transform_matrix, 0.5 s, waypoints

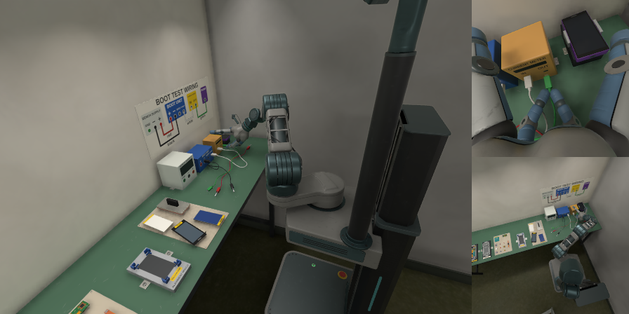R 620 -281 54, 71 4 -70, -60 -48 -64, 120, tips 0 -126 136, 123 0 139, 0 13 158, -14 0 159. Base. Camera 6 752 635, 42 -76 -49, -89 -44 -9
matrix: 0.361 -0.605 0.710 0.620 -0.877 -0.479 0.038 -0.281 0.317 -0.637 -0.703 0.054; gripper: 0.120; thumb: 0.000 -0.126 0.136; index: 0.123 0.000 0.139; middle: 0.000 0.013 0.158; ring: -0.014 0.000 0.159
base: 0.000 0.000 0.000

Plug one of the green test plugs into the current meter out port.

matrix: 0.363 -0.609 0.705 0.623 -0.883 -0.467 0.050 -0.281 0.299 -0.641 -0.707 0.055; gripper: 0.105; index: 0.126 0.000 0.135; middle: 0.000 0.001 0.152; ring: -0.005 0.000 0.154
base: 0.000 0.000 0.001
